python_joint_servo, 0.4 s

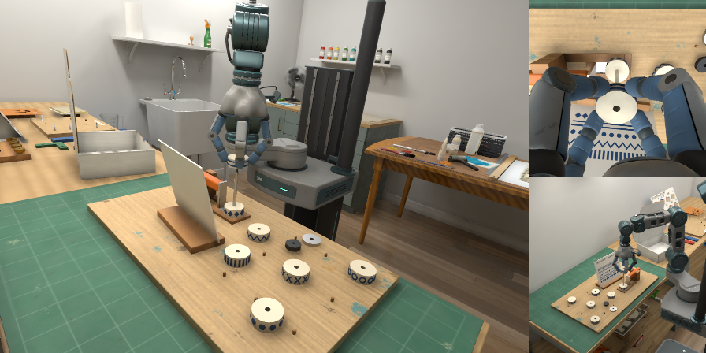R joints 31 -77 -1 107 0 74 3, 421 142 170, 0 0 -100, 72 69 0, 41, tips 0 -26 156, 25 0 156, 0 34 156, -36 0 157. Torso joints 556. Base. Camera 889 626 374, -71 -61 -34, -68 73 10
arm.servo_j([0.538, -1.344, -0.018, 1.873, 0.001, 1.289, 0.044])
arm.gripper.move(0.041)
arm.move_thumb(0.000, -0.026, 0.156)
arm.move_index(0.025, 0.000, 0.156)
arm.move_middle(0.000, 0.034, 0.156)
arm.move_ring(-0.036, 0.000, 0.157)
torso.move(0.556)
base.move(0.000, 0.000, 0.000)

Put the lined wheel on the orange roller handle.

arm.servo_j([0.553, -1.359, 0.031, 1.972, 0.000, 1.141, 0.046])
arm.gripper.move(0.026)
arm.move_thumb(0.000, -0.007, 0.146)
arm.move_index(-0.006, 0.001, 0.138)
arm.move_middle(-0.001, -0.002, 0.138)
arm.move_ring(0.002, 0.001, 0.137)
base.move(0.000, 0.000, 0.001)
